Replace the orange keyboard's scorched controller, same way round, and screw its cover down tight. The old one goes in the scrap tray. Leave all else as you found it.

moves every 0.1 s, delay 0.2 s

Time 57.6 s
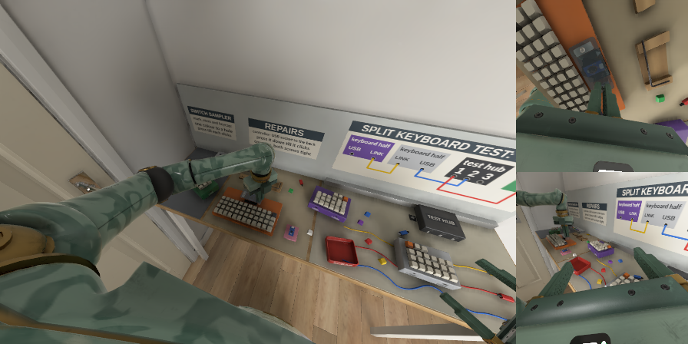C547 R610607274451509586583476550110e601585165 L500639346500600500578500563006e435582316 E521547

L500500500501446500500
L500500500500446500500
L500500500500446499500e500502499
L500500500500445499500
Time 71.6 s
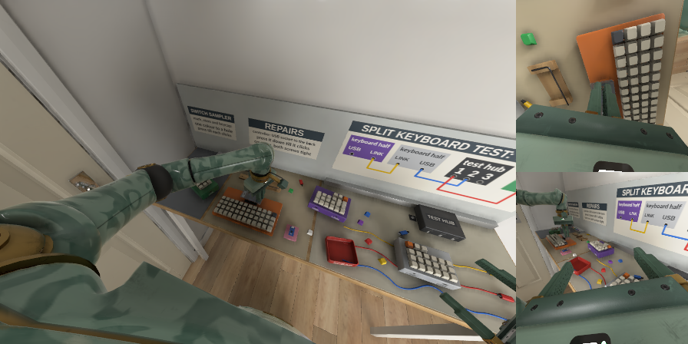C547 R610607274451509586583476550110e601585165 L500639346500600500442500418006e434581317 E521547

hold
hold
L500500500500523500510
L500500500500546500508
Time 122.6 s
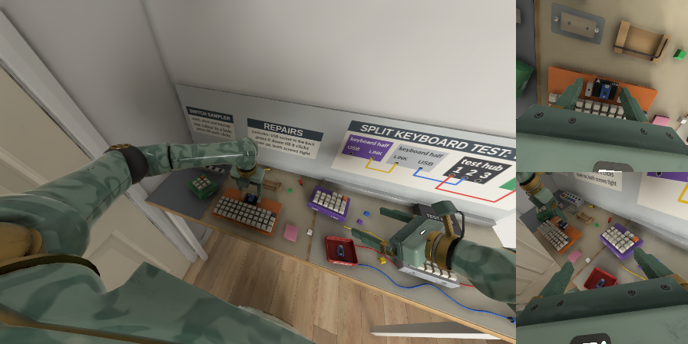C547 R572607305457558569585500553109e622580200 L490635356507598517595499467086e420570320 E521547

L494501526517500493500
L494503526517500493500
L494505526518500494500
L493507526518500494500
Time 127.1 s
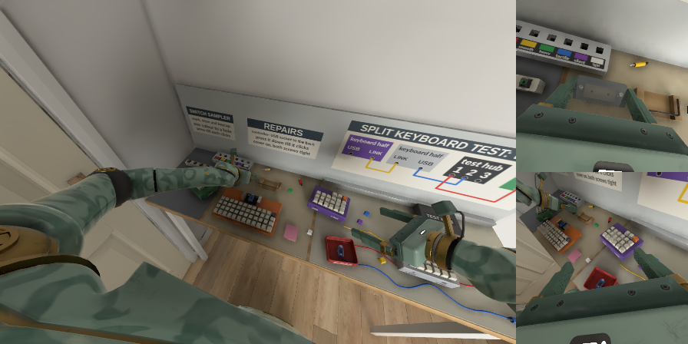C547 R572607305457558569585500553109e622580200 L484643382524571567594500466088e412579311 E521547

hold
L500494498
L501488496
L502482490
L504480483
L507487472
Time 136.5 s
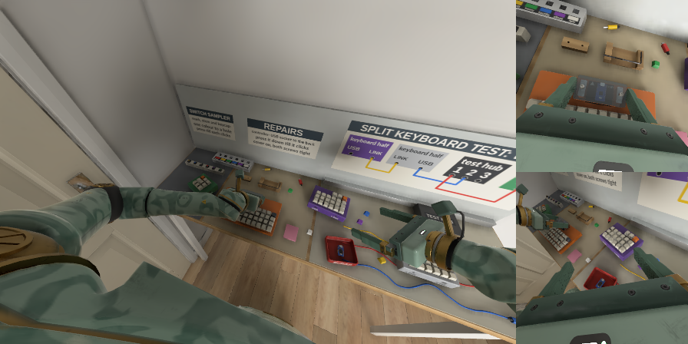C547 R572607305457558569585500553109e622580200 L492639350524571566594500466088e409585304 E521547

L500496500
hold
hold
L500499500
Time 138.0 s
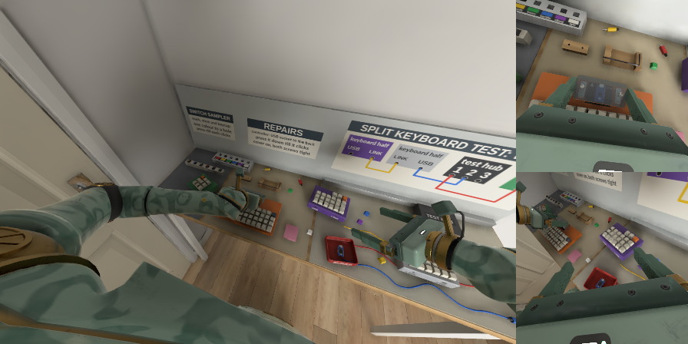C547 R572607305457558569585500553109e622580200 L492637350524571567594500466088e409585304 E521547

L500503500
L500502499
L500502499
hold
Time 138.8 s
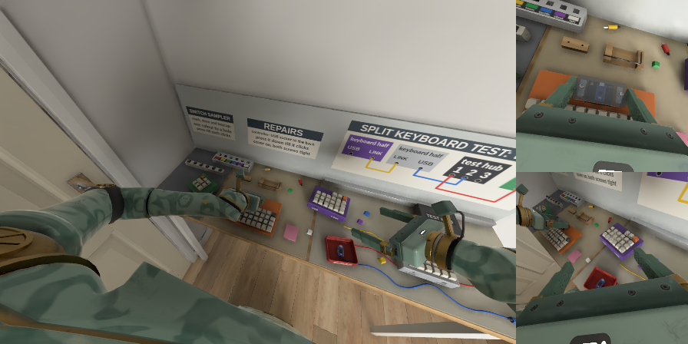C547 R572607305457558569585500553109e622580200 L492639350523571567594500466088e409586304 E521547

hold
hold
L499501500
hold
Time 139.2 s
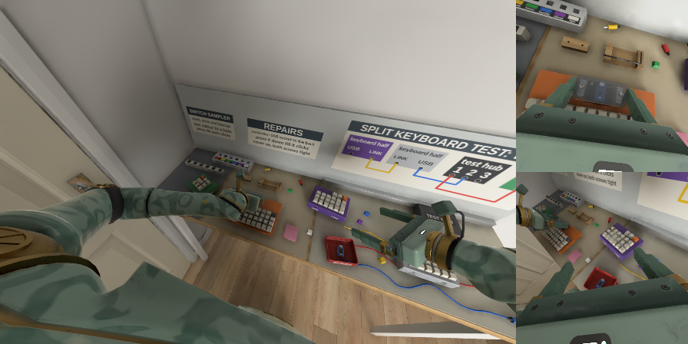C547 R572607305457558569585500553109e622580200 L492639350523571567594500466088e409586304 E521547

L500502500
L500502499
hold
L500501500500500500511
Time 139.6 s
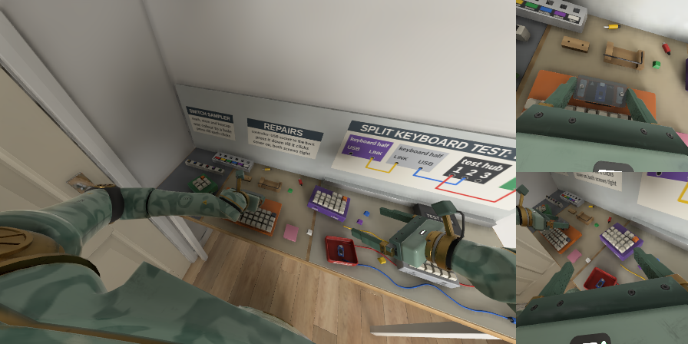C547 R572607305457558569585500553109e622580200 L492640350523571567594500466088e409586304 E521547

hold
hold
hold
L500496499
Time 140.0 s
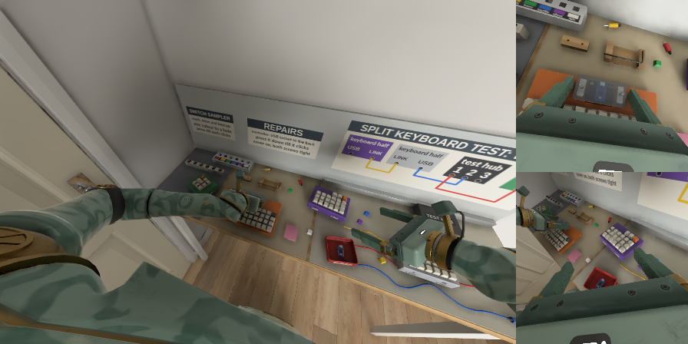C547 R572607305457558569585500553109e622580200 L492640350524571567594500466099e409586304 E521547

L499492499
L499488500
L500486500
L500488501
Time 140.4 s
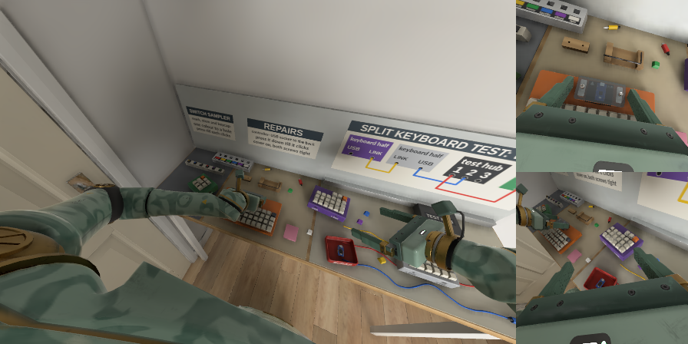C547 R572607305457558569585500553109e622580200 L492638350523571567594500466099e409586304 E521547

L500492500
L499496500496497498500
L497499501491493496460
L495500502486487495460
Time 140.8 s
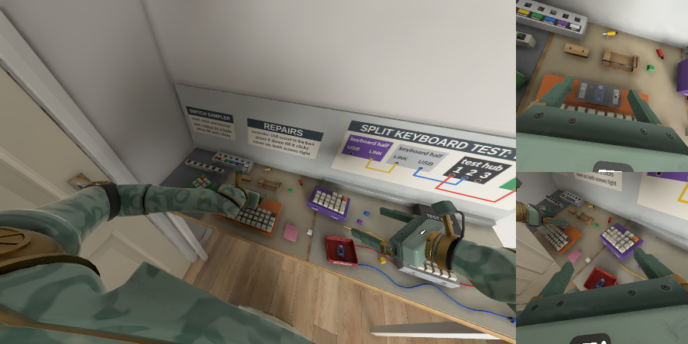C547 R572607305457558569585500553109e622580200 L492634350523572565595498468099e408584305 E521547

L494500502481482493460
L493499502479479493460
L493498502478478494460
L493498501479477496500
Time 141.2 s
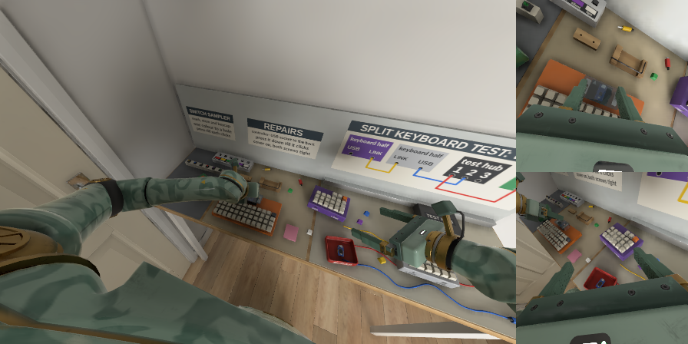C547 R572607305457558569585500553109e622580200 L490634351518583552598485491038e409583306 E521547

L493498501480477498500
L493498501480476499500
L493497501481476500500
L493499500484479502500
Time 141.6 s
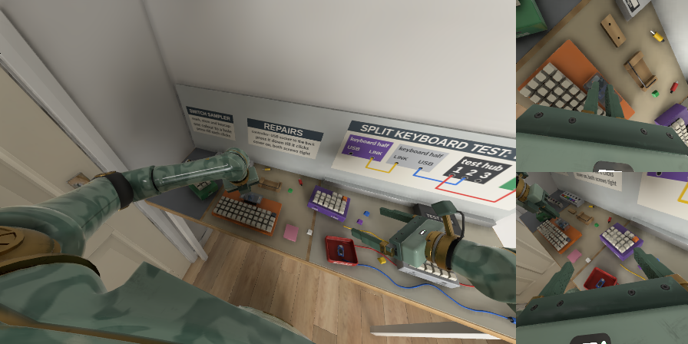C547 R572607305457558569585500553109e622580200 L487633352509595528593482531013e413581310 E521547

L495501500487483502500
L497504500493490501500
L499505500498493500500
L499504499499478499500
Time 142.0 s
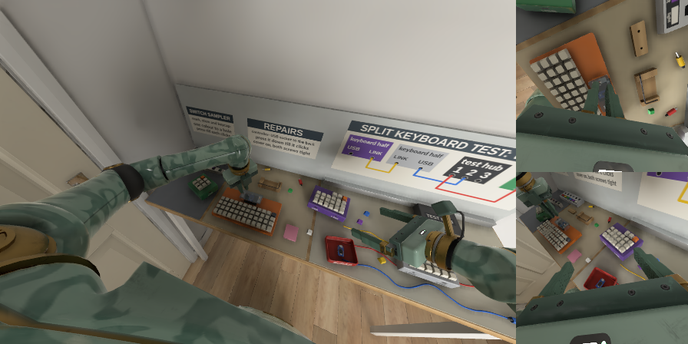C547 R572607305457558569585500553109e622580200 L484634352503600507579493561013e419579314 E521547

L499501499499459498500
L500500500499450497500
L500500500499448497500
L500500500499448497500
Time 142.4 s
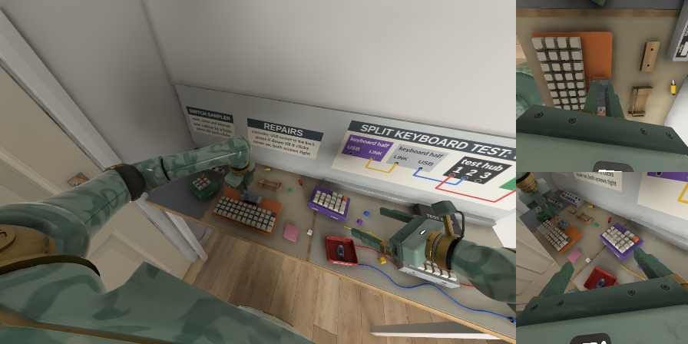C547 R572607305457558569585500553109e622580200 L484635352502600507547493588013e419579314 E521547

L500499500499448496500
L500499500499448496500
L500500500499449497500
L500500499499449497500
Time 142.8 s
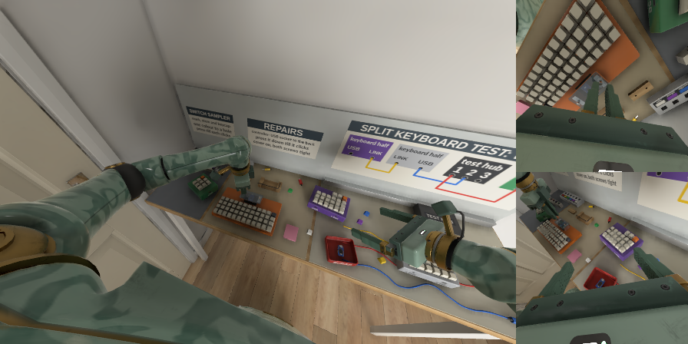C547 R572607305457558569585500553109e622580200 L484635352502600507459494591013e419578314 E521547

L500499499499448497500
L499499500499448496500
L500500500499448496500
L500500499499449497500e501503499
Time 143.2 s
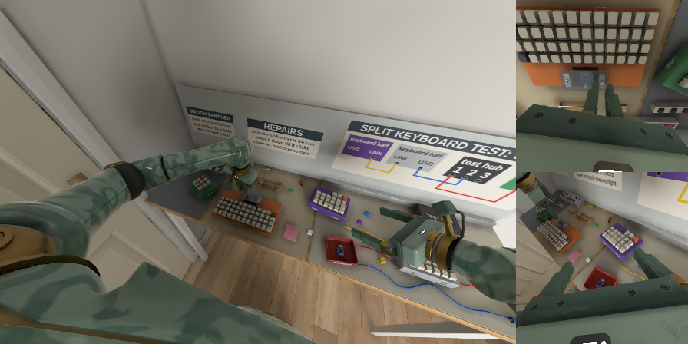C547 R572607305457558569585500553109e622580200 L484635352502600507406499535013e419578315 E521547

L500500499499449497500
L500500500499448496500
L500499500499448496500
L499499500499448496500
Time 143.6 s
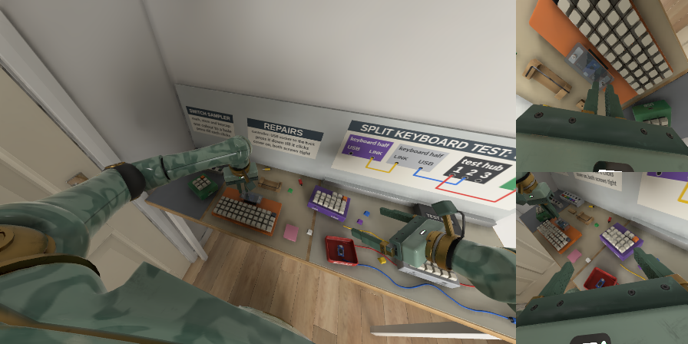C547 R572607305457558569585500553109e622580200 L484635352502600507409505458013e419578314 E521547

L500499500499452497500
L500500500499471498500
L500500499500490499500
hold
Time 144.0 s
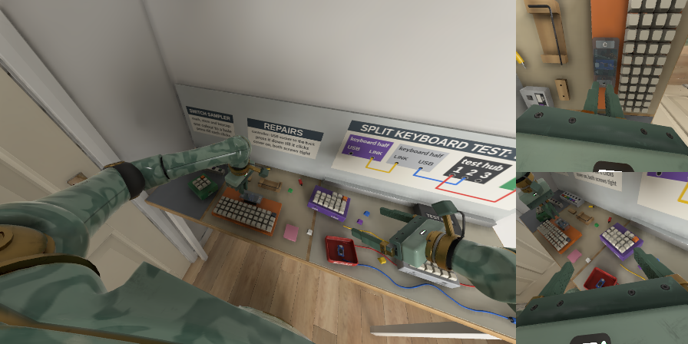C547 R572607305457558569585500553109e622580200 L484634352502600507451507413013e419578315 E521547

hold
hold
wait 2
L500502500499500501500
L500504499498500501500
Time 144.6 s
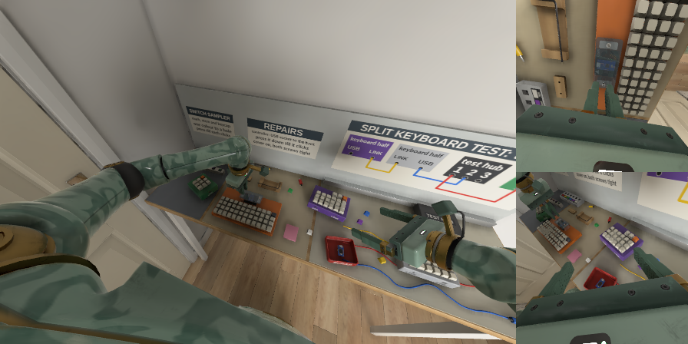C547 R572607305457558569585500553109e622580200 L484635352502600507455508411013e418578315 E521547

L500506499497500501500
L499507498496500502500
L499506499496500501500
L500504500498500500500
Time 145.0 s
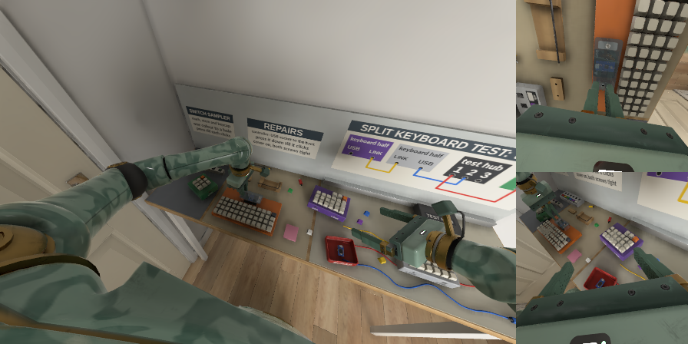C547 R572607305457558569585500553109e622580200 L484637352500600503455502411013e421578315 E521547

L500502499499500500500
L500500499
hold
hold
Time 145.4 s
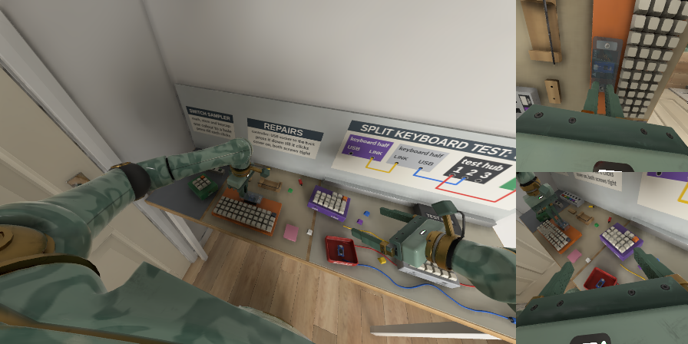C547 R572607305457558569585500553109e622580200 L484638351500600500455500411013e421579315 E521547

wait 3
L500499500500523500487
L500499500500546500500
L500500500500553500500
L500500500500553500500
L500500500500554500500
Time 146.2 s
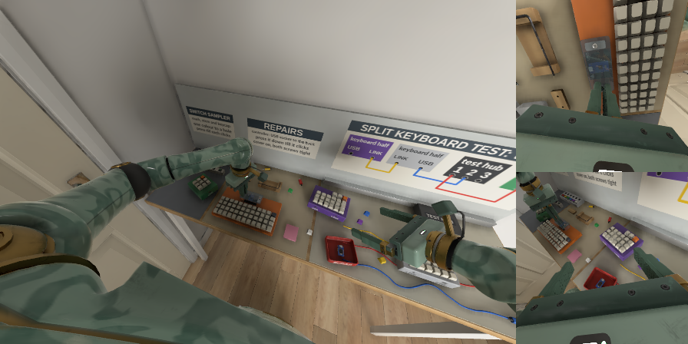C547 R572607305457558569585500553109e622580200 L484638352500600500421500439006e422579315 E521547

L500500500500554500500e501504497
L500500500500553500500
L500500500500553500500
L500500500500554500500
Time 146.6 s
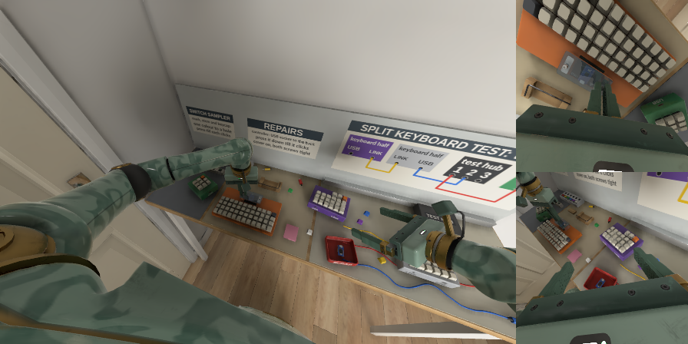C547 R572607305457558569585500553109e622580200 L484638352500600501400500507006e422580314 E521547

L500500500499554500500
L500500500499553500500
L500500500500553500500
L500500500500554500500
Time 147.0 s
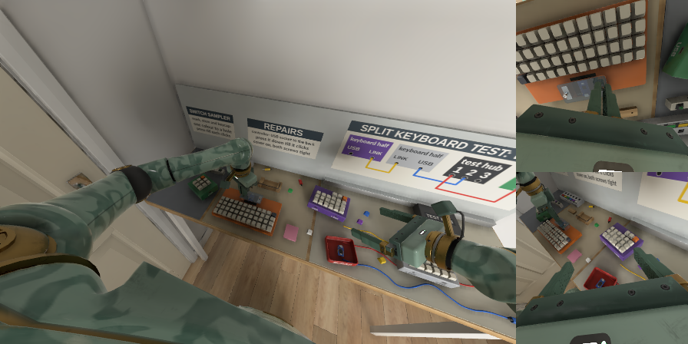C547 R572607305457558569585500553109e622580200 L484639352500600500437499578006e422580314 E521547

L500500500500554500500
L500500500500554500500
L500499500500553500500e501504498
L500499500500553500500
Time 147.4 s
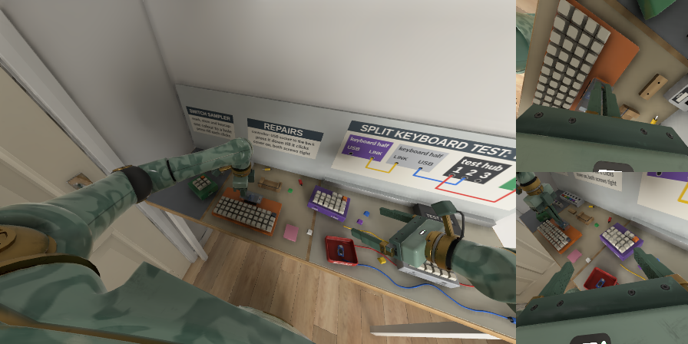C547 R572607305457558569585500553109e622580200 L484639352500600501514500599006e422580314 E521547

L500499500500554500500
L500499500500554500500
L500499500499554500500
L500499500499553500500
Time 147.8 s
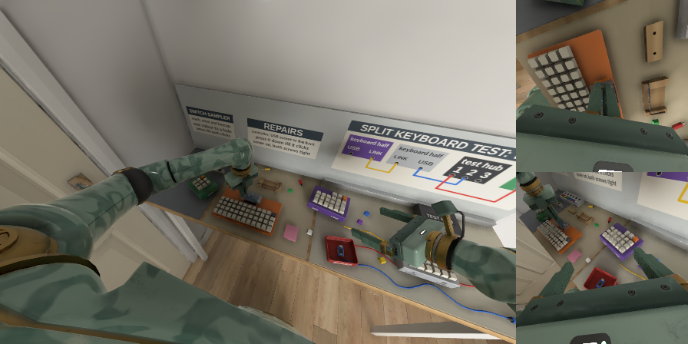C547 R572607305457558569585500553109e622580200 L484639352499600501582500557006e422581313 E521547

L500499500500553499500
L500499500500554499500
L500499499500554500500
L500499499500553500500
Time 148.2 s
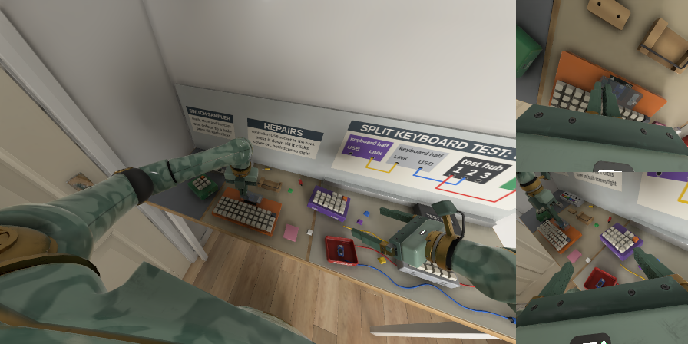C547 R572607305457558569585500553109e622580200 L484639352500600500595500468006e422582313 E521547

L500499500500553500500
L500499500500554500500e501503498
L500499500499550500500
L500499500499531500500
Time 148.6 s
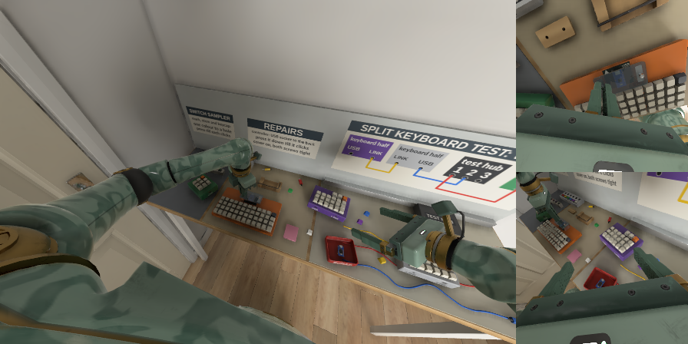C547 R572607305457558569585500553109e622580200 L484639351499600501551501414006e422582313 E521547

hold
hold
hold
L500499500501477500510
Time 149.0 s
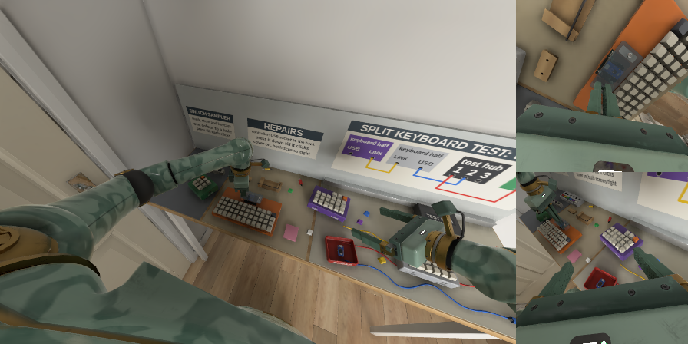C547 R572607305457558569585500553109e622580200 L484639352499600500505500400006e423582313 E521547

L500499500501454500508
L500499499500446500500
L500500499500446500500
L500500500501446500500
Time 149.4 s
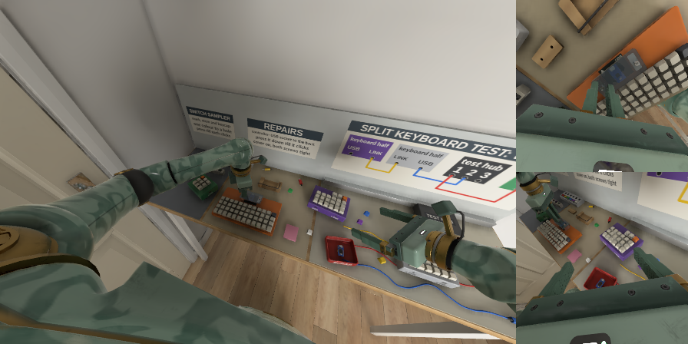C547 R572607305457558569585500553109e622580200 L484638352500600501539501408015e423582313 E521547

L500500500501446500500
L500500499500446500500e500502499
L499500499500445500500
L500499500500445500500
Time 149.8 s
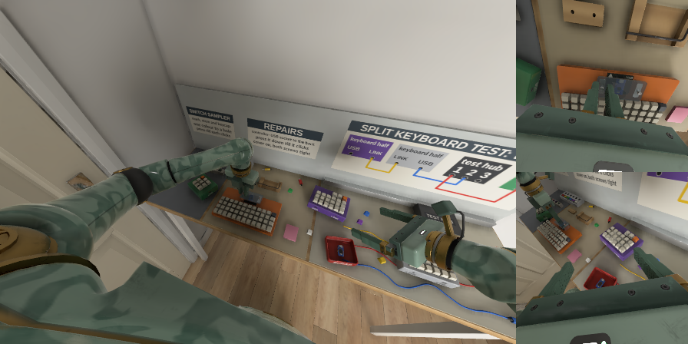C547 R572607305457558569585500553109e622580200 L484639352500600501597500476014e422582313 E521547

L500499500500446500500
L500500500500446500500
L500500500500446500500
L499500499500446500500
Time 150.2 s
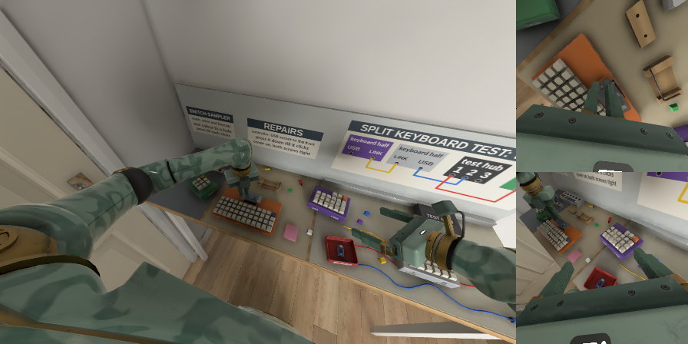C547 R572607305457558569585500553109e622580200 L484638352500600500588500547014e422581314 E521547

L499499499500445501500
L500499500500445501500e501501499
L500500500501446500500
L500500500501446500500
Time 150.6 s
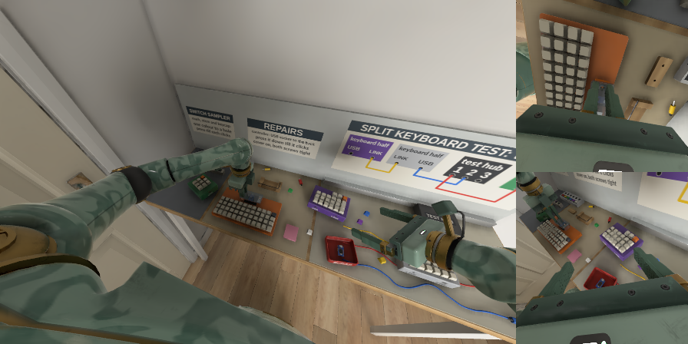C547 R572607305457558569585500553109e622580200 L484638351500600500524500597014e422580314 E521547

L500499500500446500500
L500499500500446500500
L499500500500445500500
L499500499500445500500
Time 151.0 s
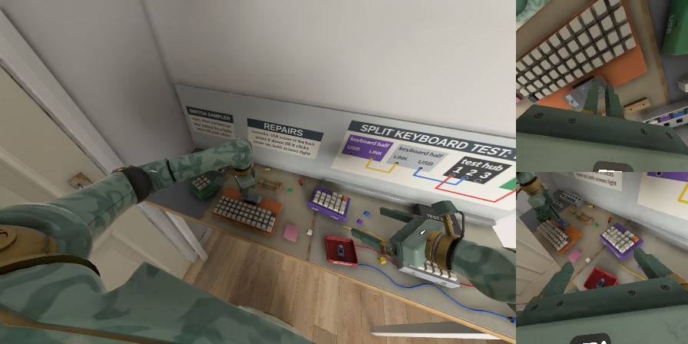C547 R572607305457558569585500553109e622580200 L484638352499600501444499583014e422580314 E521547

L500499499500446500500
L500499500501446500500
L500500500501446500500
L500500499500446500500e500501499
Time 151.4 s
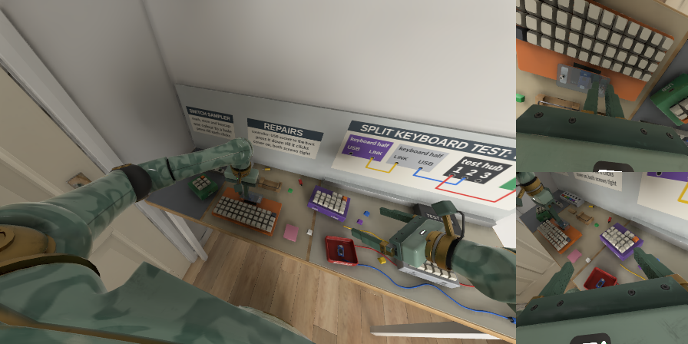C547 R572607305457558569585500553109e622580200 L484638351499600500401499514014e422579315 E521547

L500500499500445500500
L500500500500445500500
L500499500500450500500
L499499500500470500500
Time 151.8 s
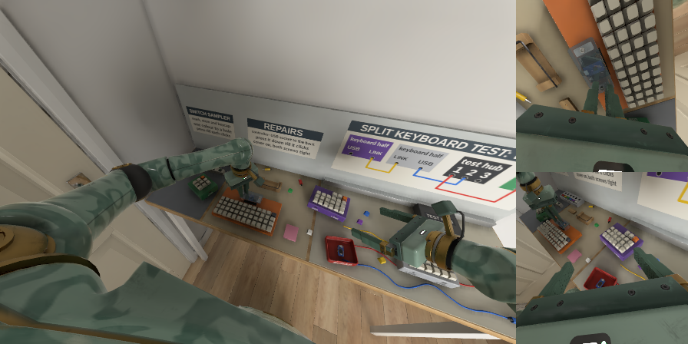C547 R572607305457558569585500553109e622580200 L484639351499600500430500428014e422579315 E521547

L500499500501494500487
L500499499500522500500
L500500499500544500500
L500500499500553500500
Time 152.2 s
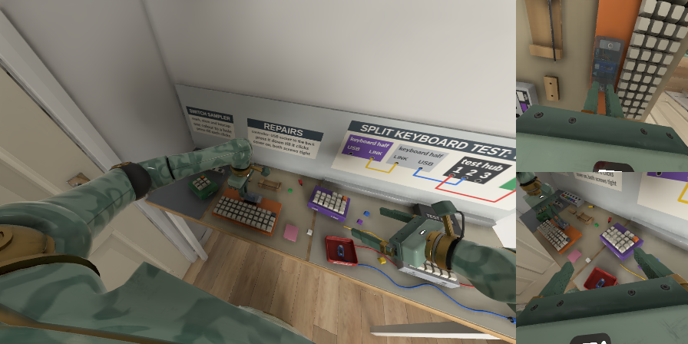C547 R572607305457558569585500553109e622580200 L484639352499600501455500411006e422579315 E521547

L500500499499555500500
L500500499499555500500
L500500499499554500500e501504498
L500500499499554500500
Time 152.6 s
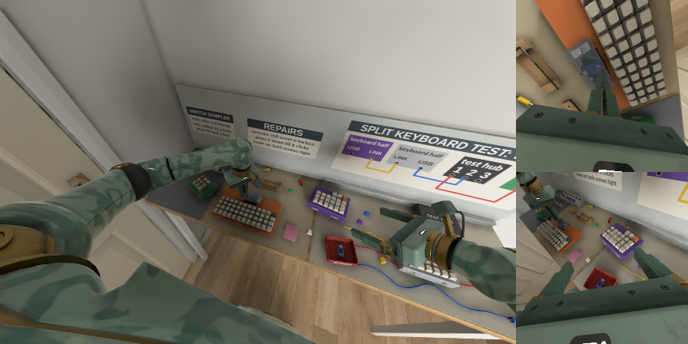C547 R572607305457558569585500553109e622580200 L484639352499600501408500461006e422579315 E521547

L500500499499554500500
L500500499499554500500
L500500499500554500500
L500499499500554500500
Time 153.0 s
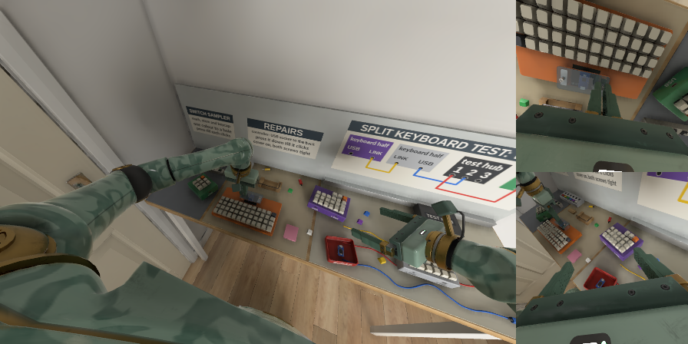C547 R572607305457558569585500553109e622580200 L484639352499600501409499541006e422580314 E521547

L500499499499554500500
L500499499499555500500
L500499499500555500500
L500499500500554500500
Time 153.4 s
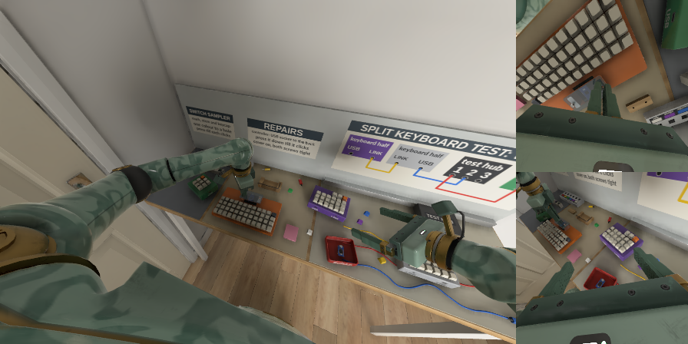C547 R572607305457558569585500553109e622580200 L484639351500600500479499598006e422580314 E521547

L500499500500554500500e501504498
L500499500500554500500
L500499500500554500500
L500499500500554500500
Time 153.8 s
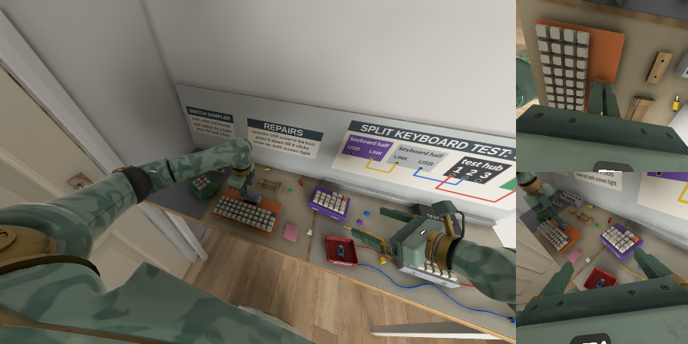C547 R572607305457558569585500553109e622580200 L484638352500600501550500587006e422581314 E521547

L500499500499554500500
L500499500499554500500
L500499500500554500500
L500499500500555499500
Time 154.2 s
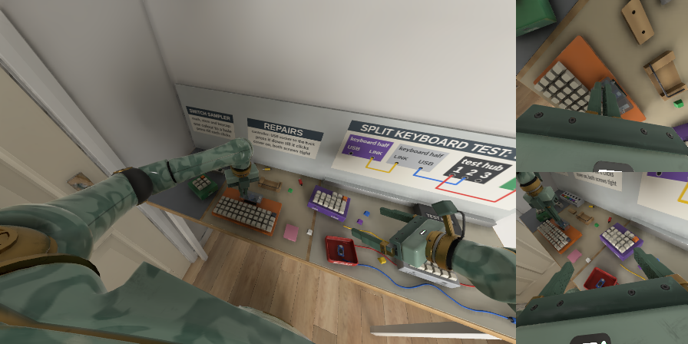C547 R572607305457558569585500553109e622580200 L484638351499600500599501511005e422581314 E521547

L500499500500555499500
L500499500500554500500
L500499500500554500500
L500499500500554500500e502503498
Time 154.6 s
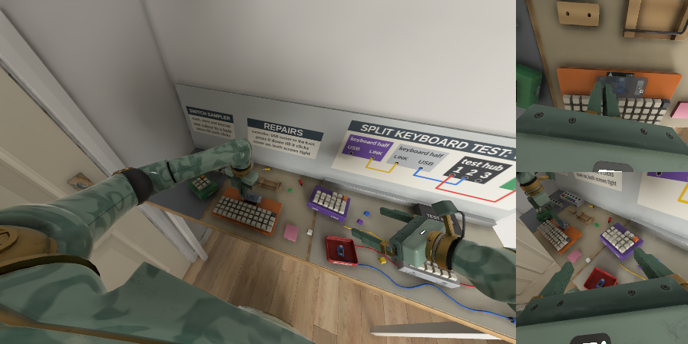C547 R572607305457558569585500553109e622580200 L484638351500600500581500442005e422582313 E521547

L500499500499550500500
L500499500499531500500
L500499500500511500500
hold
